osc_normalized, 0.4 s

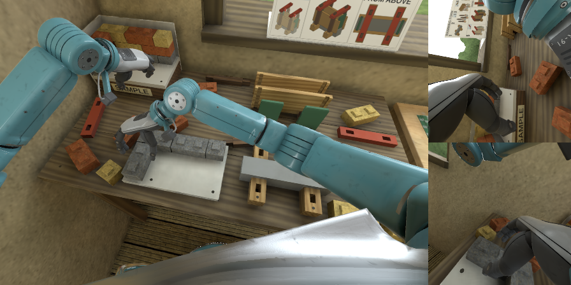R 436 129 81, -26 27 -93, 44 89 14, 66, tips 15 6 124, 21 87 125, 4 86 125. L 616 99 182, 44 26 -86, -51 86 0, 64, tips 15 -7 124, 21 -86 125, 4 -87 125. Base. Camera 130 -16 547, 52 -12 -84, -23 -97 0

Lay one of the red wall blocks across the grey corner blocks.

[0.005, -0.477, 0.305, 0.010, -0.023, -0.167, -0.34, 0.000, 0.000, 0.000, 0.000, -0.006, 0.000, 0.000, 0.000, 0.000, 0.000, -0.001, -0.004, 0.000, 0.000, 0.000, -0.33, 0.000, 0.000, 0.000, 0.000, 0.000, 0.000, 0.000, 0.000, 0.000, 0.000, 0.000, 0.000]
